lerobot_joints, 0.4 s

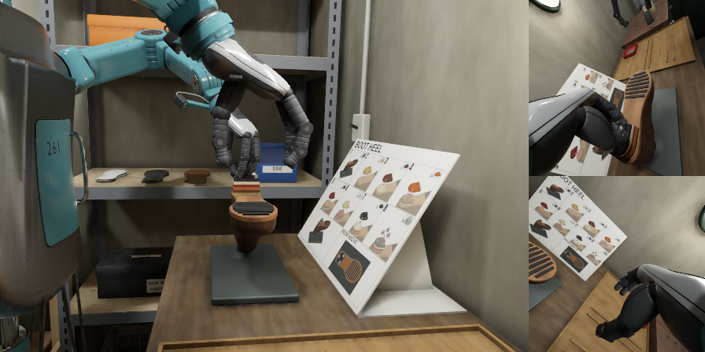R joints 107 63 -83 137 -111 91 -101, 415 -230 267, 0 0 -100, 100 -10 0, 69, tips 15 5 124, 21 89 126, 4 89 125. L joints 126 42 -124 119 86 -34 29, 452 102 201, 0 0 -100, -63 77 0, 7, tips 15 -33 124, 24 -55 126, 6 -55 125. Torso joints 344. Base. Camera 308 -702 314, 24 96 -15, 97 -24 2
{"right_j1.pos": 107.0, "right_j2.pos": 62.6, "right_j3.pos": -83.3, "right_j4.pos": 137.3, "right_j5.pos": -110.7, "right_j6.pos": 90.9, "right_j7.pos": -101.0, "right_grip.pos": 72, "right_thumb_x.pos": 15.3, "right_thumb_y.pos": 4.5, "right_thumb_z.pos": 124.2, "right_index_x.pos": 20.7, "right_index_y.pos": 88.8, "right_index_z.pos": 125.6, "right_middle_x.pos": 3.7, "right_middle_y.pos": 88.7, "right_middle_z.pos": 125.4, "left_j1.pos": 125.8, "left_j2.pos": 41.7, "left_j3.pos": -124.1, "left_j4.pos": 118.8, "left_j5.pos": 85.7, "left_j6.pos": -34.5, "left_j7.pos": 29.0, "left_grip.pos": 8, "left_thumb_x.pos": 15.0, "left_thumb_y.pos": -32.9, "left_thumb_z.pos": 124.3, "left_index_x.pos": 24.3, "left_index_y.pos": -55.3, "left_index_z.pos": 126.0, "left_middle_x.pos": 6.2, "left_middle_y.pos": -55.2, "left_middle_z.pos": 125.0, "t1.pos": 343.6, "forward.pos": 0.0, "left.pos": 0.0, "turn_left.pos": 0.0}

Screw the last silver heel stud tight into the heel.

{"right_j1.pos": 106.8, "right_j2.pos": 62.6, "right_j3.pos": -83.4, "right_j4.pos": 137.4, "right_j5.pos": -110.9, "right_j6.pos": 90.9, "right_j7.pos": -101.0, "right_grip.pos": 72, "right_thumb_x.pos": 15.8, "right_thumb_y.pos": 4.3, "right_thumb_z.pos": 124.2, "right_index_x.pos": 20.7, "right_index_y.pos": 89.0, "right_index_z.pos": 125.6, "right_middle_x.pos": 3.8, "right_middle_y.pos": 88.0, "right_middle_z.pos": 125.5, "left_j1.pos": 104.5, "left_j2.pos": 43.9, "left_j3.pos": -99.2, "left_j4.pos": 104.0, "left_j5.pos": 114.0, "left_j6.pos": -53.0, "left_j7.pos": -32.4, "left_grip.pos": 0, "left_thumb_x.pos": 15.6, "left_thumb_y.pos": -42.7, "left_thumb_z.pos": 121.3, "left_index_x.pos": 23.0, "left_index_y.pos": -48.4, "left_index_z.pos": 123.9, "left_middle_x.pos": 6.1, "left_middle_y.pos": -51.8, "left_middle_z.pos": 123.2, "t1.pos": 344.5, "forward.pos": 0.0, "left.pos": 0.1, "turn_left.pos": 0.0}
